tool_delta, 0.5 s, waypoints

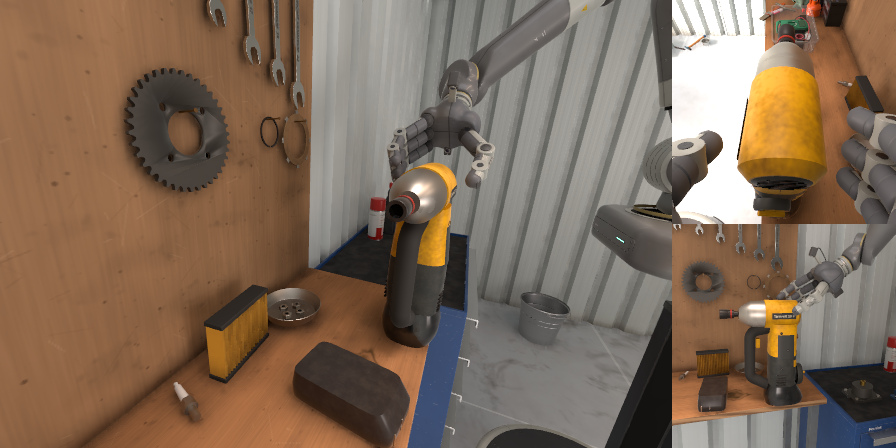R 173 62 529, -37 62 -70, -88 0 47, 105, tips 0 -67 176, 30 62 178, 0 62 178, -30 62 178. Camera 366, 1 30 95, 100 -4 0

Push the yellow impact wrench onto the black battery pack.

R501499560500500500466t500514500i500477500m500477500r500477500
